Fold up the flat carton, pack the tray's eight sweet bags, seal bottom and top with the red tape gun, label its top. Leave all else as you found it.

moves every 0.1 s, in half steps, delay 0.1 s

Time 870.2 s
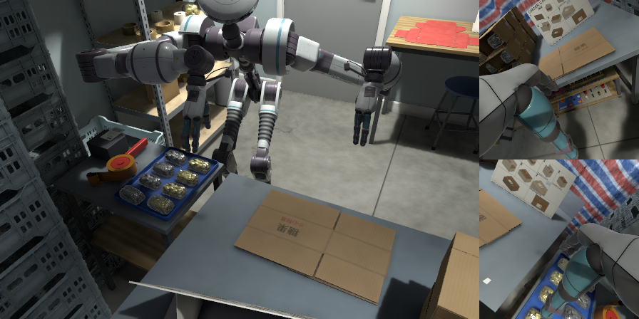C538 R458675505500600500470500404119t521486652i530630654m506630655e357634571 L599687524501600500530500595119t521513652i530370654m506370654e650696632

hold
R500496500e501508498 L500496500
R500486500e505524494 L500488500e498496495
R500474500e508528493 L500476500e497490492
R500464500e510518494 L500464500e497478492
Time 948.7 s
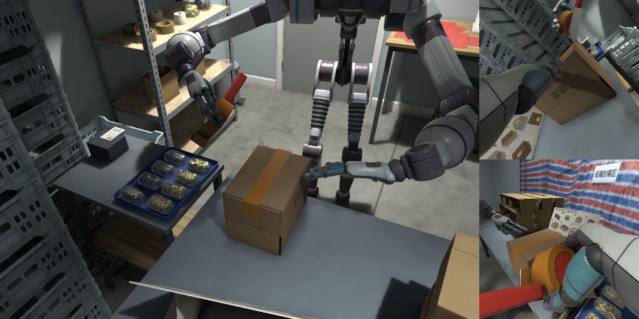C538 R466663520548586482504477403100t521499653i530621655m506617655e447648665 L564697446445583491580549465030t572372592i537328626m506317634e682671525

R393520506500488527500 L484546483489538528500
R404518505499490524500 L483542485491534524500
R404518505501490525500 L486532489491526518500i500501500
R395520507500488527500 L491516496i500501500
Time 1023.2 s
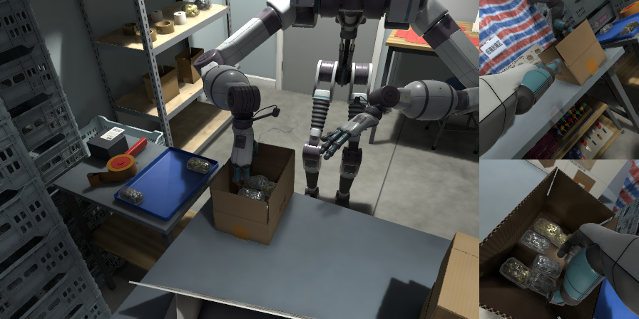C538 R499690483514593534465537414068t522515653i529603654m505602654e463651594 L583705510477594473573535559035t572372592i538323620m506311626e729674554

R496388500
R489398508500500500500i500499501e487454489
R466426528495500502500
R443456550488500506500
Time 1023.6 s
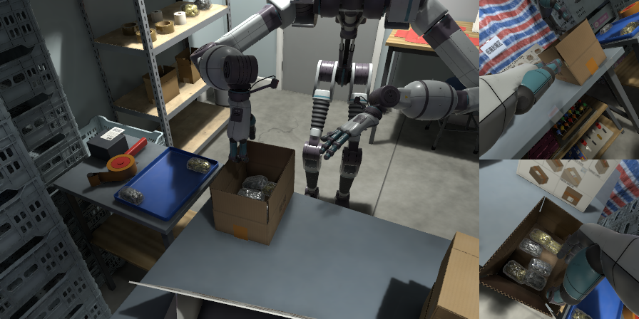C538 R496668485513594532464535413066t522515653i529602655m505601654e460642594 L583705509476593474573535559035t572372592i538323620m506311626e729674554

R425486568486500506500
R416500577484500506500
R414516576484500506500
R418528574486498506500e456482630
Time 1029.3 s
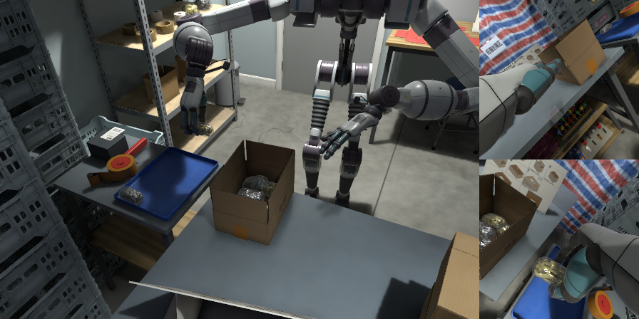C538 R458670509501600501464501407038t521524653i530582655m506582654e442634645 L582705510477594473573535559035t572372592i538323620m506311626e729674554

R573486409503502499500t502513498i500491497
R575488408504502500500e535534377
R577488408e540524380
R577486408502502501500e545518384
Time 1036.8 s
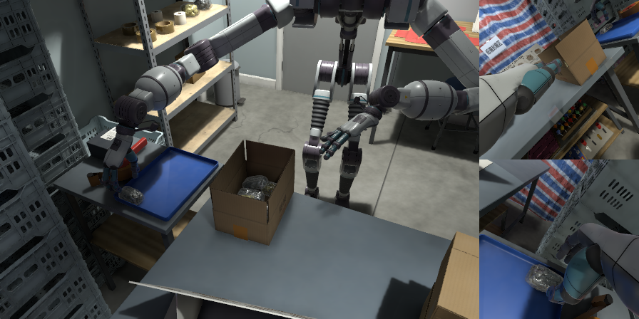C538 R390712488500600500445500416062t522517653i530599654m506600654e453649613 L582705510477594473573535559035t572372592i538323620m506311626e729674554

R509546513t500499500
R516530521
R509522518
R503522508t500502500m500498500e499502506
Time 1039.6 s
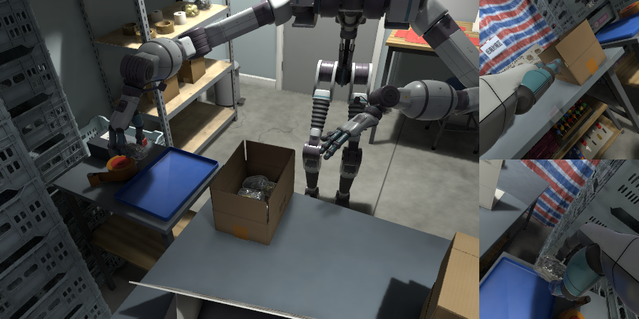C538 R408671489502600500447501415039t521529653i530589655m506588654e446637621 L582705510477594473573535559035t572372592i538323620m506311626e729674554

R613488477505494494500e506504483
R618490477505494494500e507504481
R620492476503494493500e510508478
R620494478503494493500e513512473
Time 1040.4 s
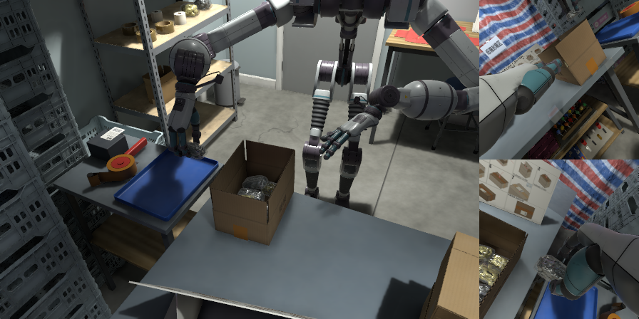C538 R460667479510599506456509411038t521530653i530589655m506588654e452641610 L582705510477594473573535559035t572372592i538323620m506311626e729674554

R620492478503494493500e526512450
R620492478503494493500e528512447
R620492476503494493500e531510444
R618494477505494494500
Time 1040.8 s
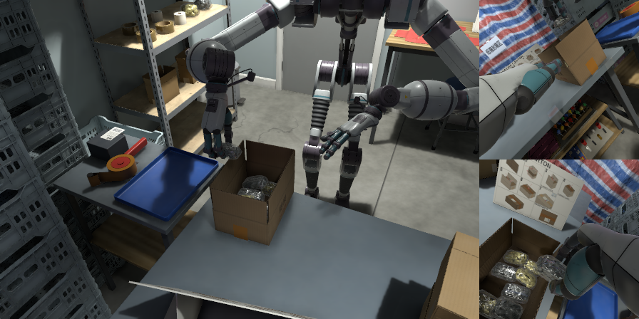C538 R487666474515599508460514409038t521530653i530589655m506588654e458644599 L582705510477594473573535559035t572372592i538323620m506311626e729674554

R618490477503494495500t502512497
R612494479503494495500
R569496486
R522498495
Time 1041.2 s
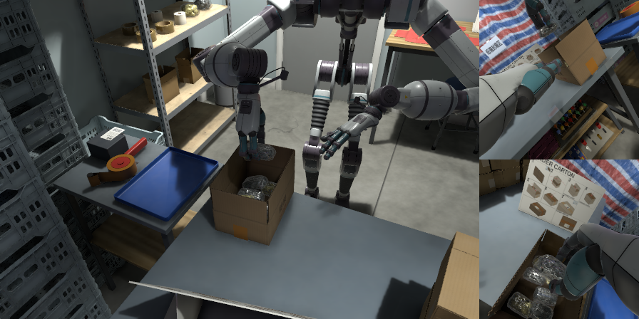C538 R509664469517598511464517408038t522530653i530589655m506588654e465646588 L583705510477594473573535559035t572372592i538323620m506311626e729674554

hold
hold
hold
hold
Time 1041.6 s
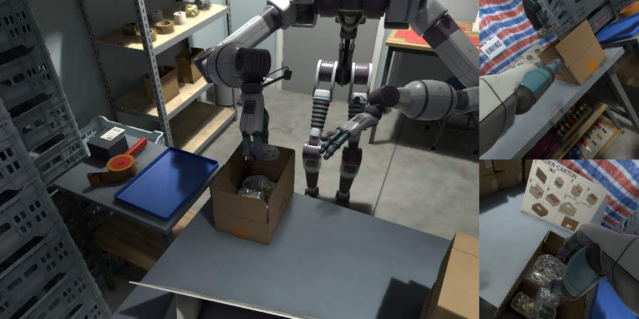C538 R509664470518598511464517408038t522530653i530589655m506588654e465646588 L582705510477594473573535559035t572372592i538323620m506311626e729674554

R502498501
hold
hold
hold
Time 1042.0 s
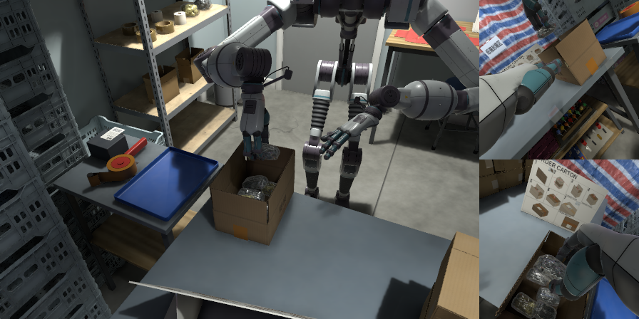C538 R509664470517598511464517408038t522530653i530589655m506588654e465646588 L582705510476594473573535559035t572372592i538323620m506311626e729674554

hold
R502552501
R504604502e501540525
R505630504e504548529
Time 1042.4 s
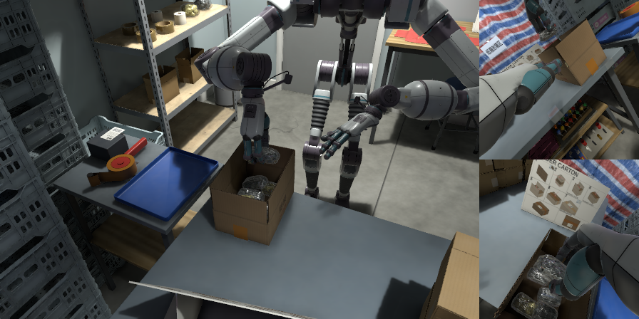C538 R510675470517598511464517408038t522530653i530589655m506588654e466651591 L583705510476594474573535559035t572372592i538323620m506311626e729674554

R505622503e508548528
R509624504e512550526
R514620509t500509498i499495499m500496499e512548526
R514594509t500503500i500498500m500499500
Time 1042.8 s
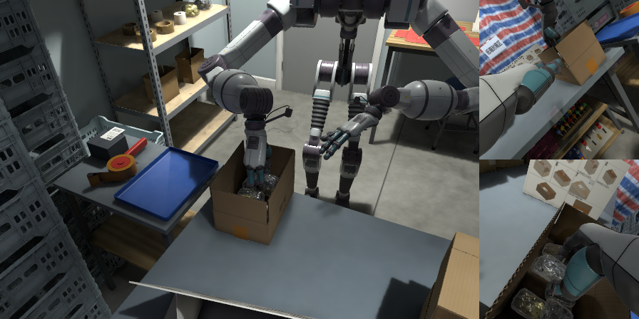C538 R511702471518598512464517408038t522530653i530589655m506588654e468661596 L583705510477594474573535559035t572372592i538323620m506311626e729674554

R510562507t500499500i500501500m500501500
R508544506
R506538505i500501500m500501500
R504520502t500500499i500501500m500501500
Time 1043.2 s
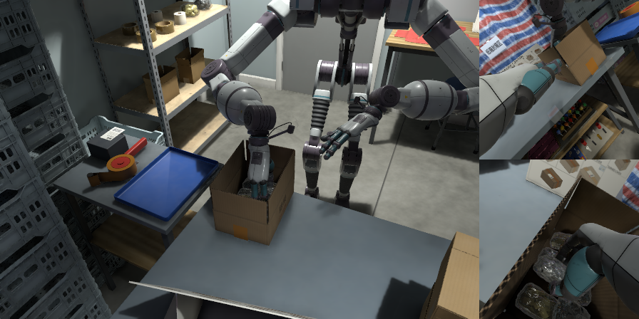C538 R513713472517598511464517408043t522527653i530591655m506589655e470666598 L583705510476593473573535559035t572372592i538323620m506311626e729674554

Rt500498500i500503500m500503500
Rt500493500i500507500m500507500
R497496501t500490500i500509500m500511499
R493468497t500490500i500508500m500513499
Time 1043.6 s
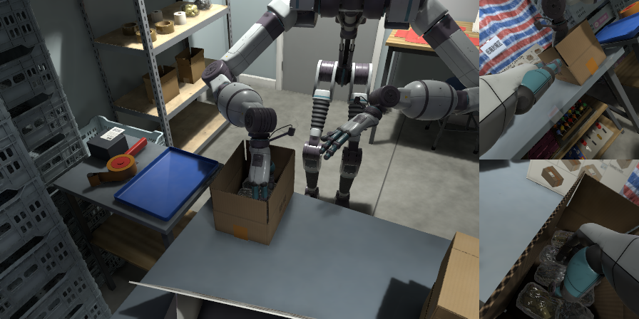C538 R513713472517598511464517408056t522521653i530597655m506597655e470666598 L583705510477594473573535559035t572372592i538323620m506311626e729674554

R488436492i500504499m500508499
R486420491i500501500m500502500e487464485
R488426492m500498501e487464485
R492454494
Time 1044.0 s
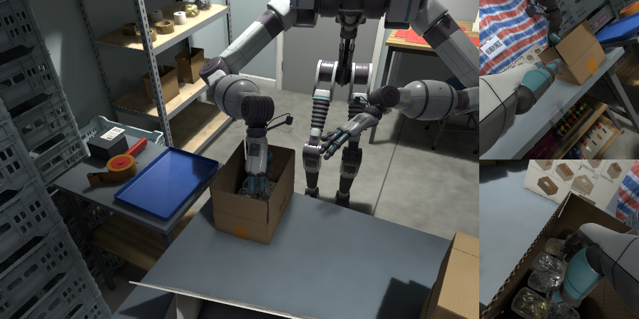C538 R511700471517598511464516408067t522515653i530601655m506604654e468662597 L582705510476593473573535559035t572372592i538323620m506311626e729674554

Rm500498500
hold
hold
R511470487485508490500t499498500i500502500m500501500
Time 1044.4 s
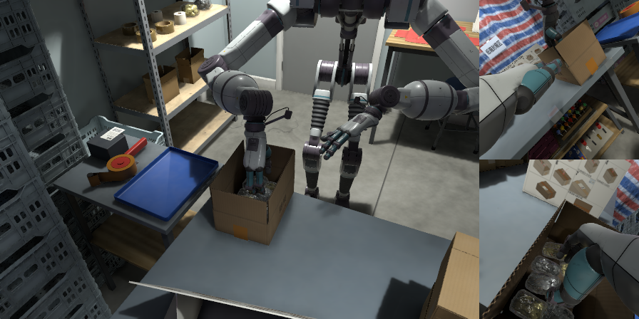C538 R510697470517598511464517408067t522514653i530601655m506602654e467659595 L582705510477594473573535559035t572372592i538323620m506311626e729674554

R523442475469514481500t499495500i500505500m500505500
R528440474467514482500t500492500i500509500m500508500
R534454474472512484500t500490500i500510500m500511500
R545476475482506491500t500489500i500511500m500511500
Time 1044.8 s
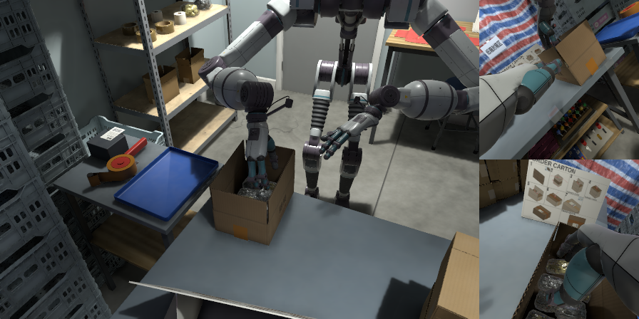C538 R516685464530595487456502410082t521507653i530610655m506610654e468663598 L582705510476593473573535559035t572372592i538323620m506311626e729674554

R545496480492500498500t500488500i500511500m500511500
R506502496t500488500i500511500m500511500
R463498513501502498500t500489499i500511499m500511500e478488523
R462498515t500491499i500510498m500510500
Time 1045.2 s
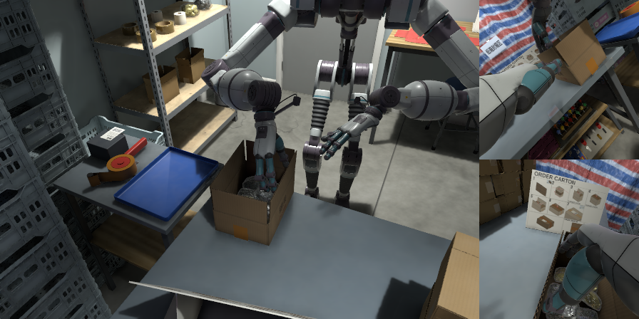C538 R518684462530594484456499410112t521492653i530625655m506624654e468663598 L583705509476594474573535559035t572372592i538323620m506311626e729674554

R483498507
Ri500502499
hold
hold
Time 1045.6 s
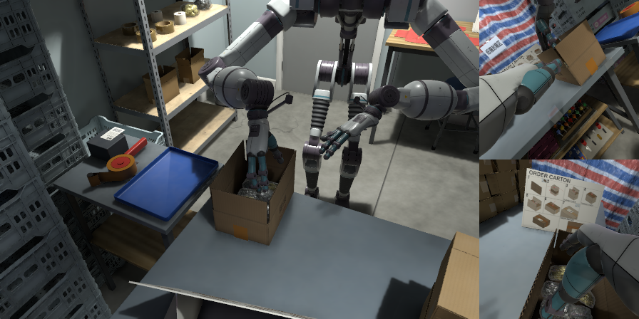C538 R516684463531594484455500411119t521486652i530630653m506630654e467663600 L583705510476594473573535559035t572372592i538323620m506311626e729674554

hold
hold
R499500502
hold
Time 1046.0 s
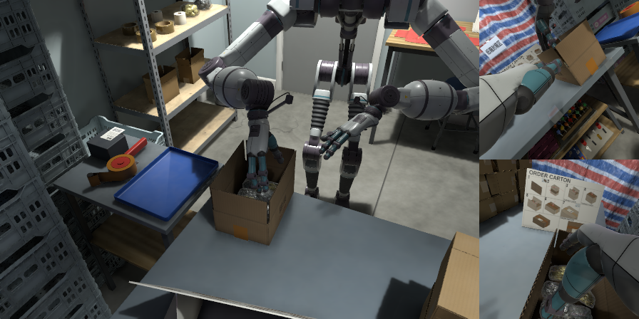C538 R516684464531594484455500411119t521486652i530630653m506630654e467663600 L582705510477594473573535559035t572372592i538323620m506311626e729674554

hold
hold
R494460499 L456498521499494502500
R485426495501498503500 L413496543499488502500
R455436483506498512500 L392496554498484499500e368594494
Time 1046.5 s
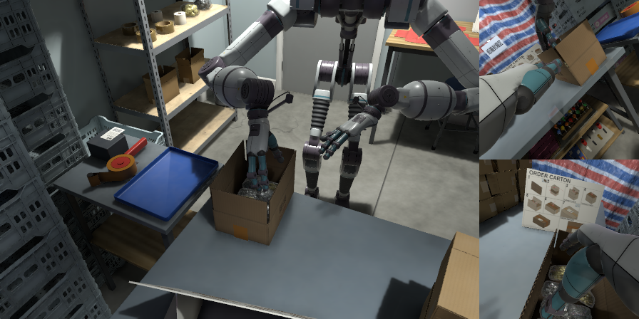C538 R516678463531594484456499410119t521486652i530630653m506630654e466659598 L577705513476593473570536561035t572372592i537323620m506311626e719683554

R428472474512496521500 L391496552498484499500e361584498
R413490465513494528500 L392496550497486501500e360576506
R407494462511494528500 L395496552497486501500e358566514
R406498464511494528500 L396496554500486500500e358556518
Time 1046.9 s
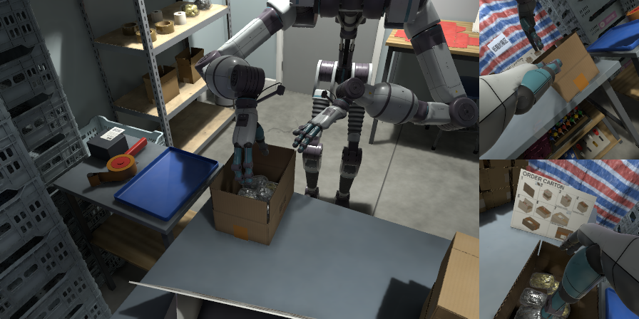C538 R501672459518598492458500409119t521486652i530630653m506630654e465652592 L556703522479593470564537568035t573372592i537323620m506311626e696696554

R412498466511496528500 L402494551500486500500e368542521
R446500478507498519500 L439496530497492501500
R482498491 L480498510
hold
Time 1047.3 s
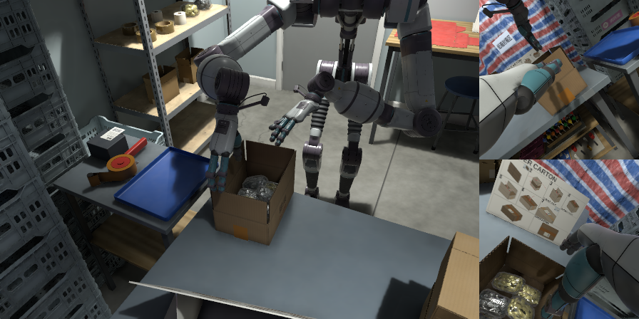C538 R483672452501600500461501408119t521486652i530630653m506630654e466644586 L537703532481593468557537573035t573372592i538323620m506311626e670705558

L503500499500500500500
R499502502
hold
L500500500
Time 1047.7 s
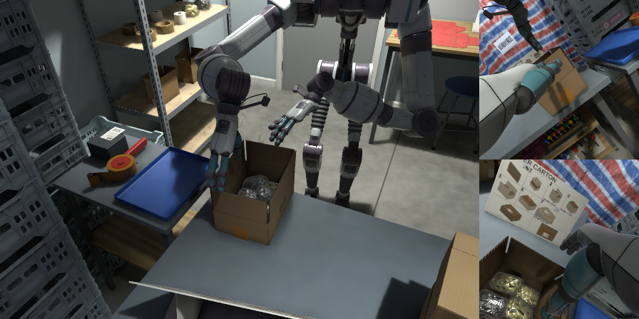C538 R483672452500600500461500408119t521486652i530630653m506630654e466644586 L538703532481593467557537573035t573372592i538323620m506311626e670705558

hold
R503500499
R501502498
hold
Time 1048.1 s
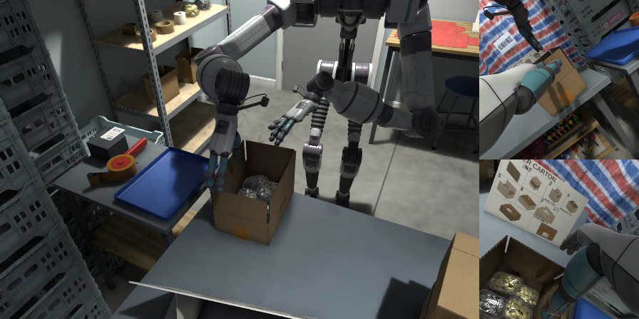C538 R483672452500600500461500408119t521486652i530630653m506630654e466645586 L538702532481593467557537573035t573372592i538323620m506311626e670705558

hold
hold
hold
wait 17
R500536500 L495500491
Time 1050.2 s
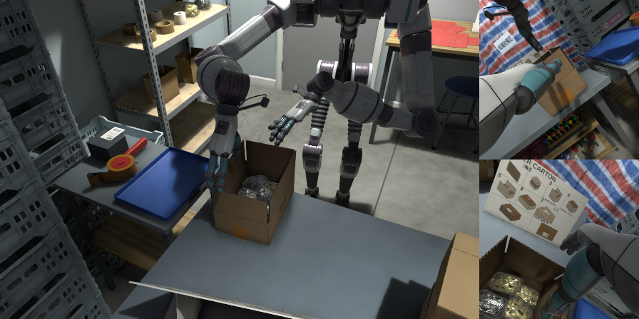C538 R483672452500600500461500408119t521486652i530630653m506630654e466645586 L538703532481593467557537573035t573372592i538323620m506311626e670705558

R500570500 L490500480
R506566512 L486502464
R512534526503498499500 L482500454e486486478
R516510541511498496500e488496516 L480496448502500496500e481482471
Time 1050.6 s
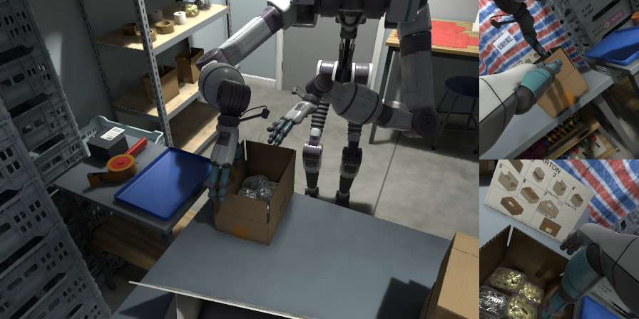C538 R484683454500600500462500408119t521486652i530630653m506630654e466650590 L535703526482593468557537573035t573372592i538323620m506311626e668704555

R518500546520500492500 L481496447504500495500e475480468
R519502544525500490500i500499501 L482504445507500490500e473478469
R519516543528500489500 L482514445509500486500m500498497e468478469
R516530536522500491500i500496502m500497501 L483520452510500485500e469480472
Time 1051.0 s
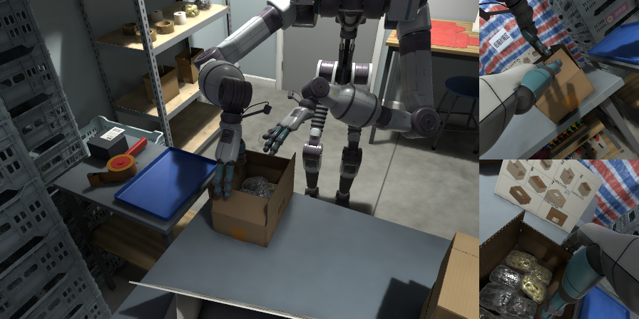C538 R488684464506599514462515409119t521486652i530633652m506633654e465648590 L531703515487595470559531574035t573372592i538323620m507312627e662699548

R514544531m500496501 L488530461510500485500m499498498e473486478
R510552525497500501500i500497501m500496501 L493534472509500486500m499499499e477490487
R508558520486500506500 L497536483511498487500m499499499e483494494
R506560516475500510500m501497501 L498530490509498491500
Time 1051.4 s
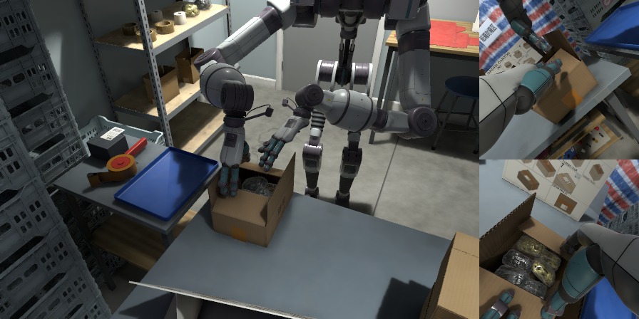C538 R491693470507598516462518409119t521486652i530627654m506631654e463653597 L529709508497597476562521576036t573372592i538323620m507309624e658697545

R505558513470500512500i500503499 L499522493506500492500m498501502
R504540511479500507500 L500516496m498502502
R501518503 Lm499502503
Lm500501501
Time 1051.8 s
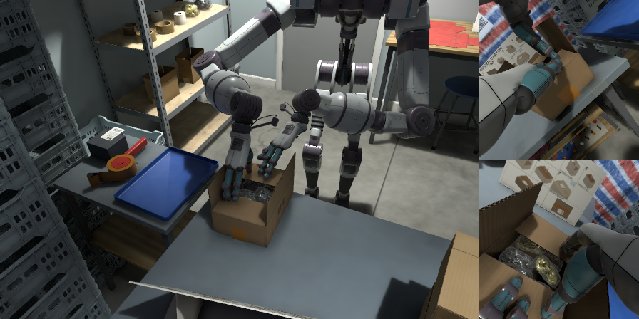C538 R492701472499600499461499408119t521487652i530628654m506630655e461658606 L529713507501598478563517576036t573372592i537322619m505310625e657697545

Rm500498500
Lm501500500
L504488495501502503500m501501501
L520448485497514512500
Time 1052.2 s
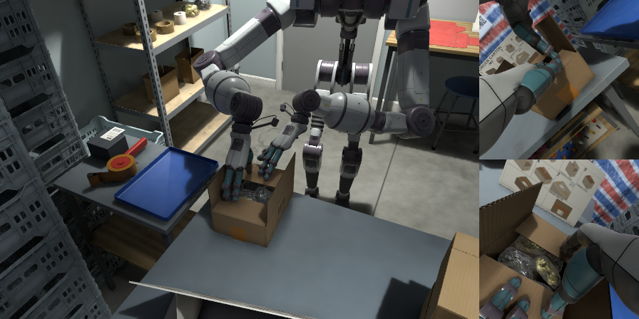C538 R492701472500600499461499408119t521486652i530629654m506630654e461658606 L529713507501598479563516576036t573372592i538323619m506310625e658696545

L536414475491524518500e578472471
L542408467490528522500e593462467
L540426453493534523500e601458471
Rm500499501 L535456428496542522500e606446469
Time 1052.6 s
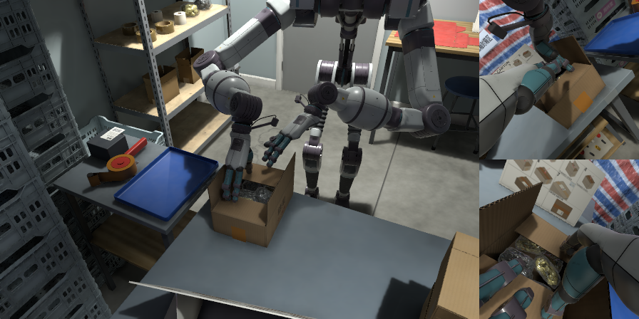C538 R492701472500600499461499408119t521486652i530629654m506630654e461658606 L536696501483595474572530562035t573372592i538323620m507311626e676689539

Rt501500500 L530482410499544521500e600432464
L526496408501540521500
Rm499499500 L520502416502536519500
L517506424501532516500
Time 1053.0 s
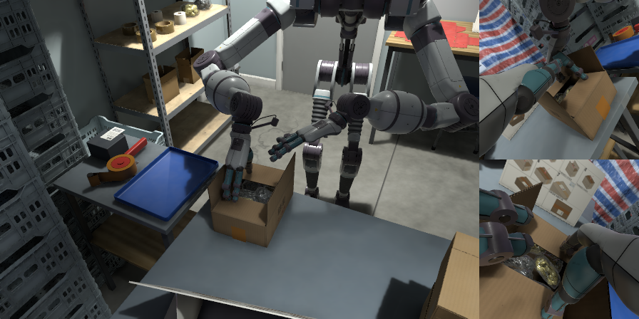C538 R492701472500600499461499408119t521486652i530629654m506630655e461658606 L541693484464591481583541537035t573372592i537323620m507311626e693674530

L515510432502526514500
L514514438502522514500e510466480
Rm499500500 L511522450500518513500e495500497
Rm499500500 L504536473501510512500
